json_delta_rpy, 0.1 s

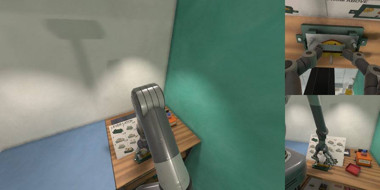R 414 64 67, -10 -3 -99, 27 -96 0, 42, tips 0 -34 176, 30 118 163, 0 32 178, -30 116 164. Base. Camera 28 143 906, 82 -13 -56, -15 -99 0

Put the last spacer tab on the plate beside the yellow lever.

{"arm": {"grip": 0.31, "ring": {"ring_x": 0.0, "ring_y": 3.4, "ring_z": -1.6}}}
